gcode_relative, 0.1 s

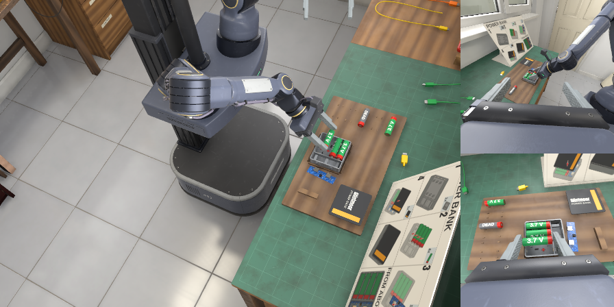R 511 -139 73, 68 1 -73, 1 -100 0, 64. L 407 101 301, 33 -85 -42, -92 -38 4, 110. Base. Camera 750 -836 1270, -34 38 -86, 87 46 -15

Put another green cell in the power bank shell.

T1 G91 G1 X2.3 Y-1.3 Z-5.0 A0.0 B0.0 C0.0 S54.0
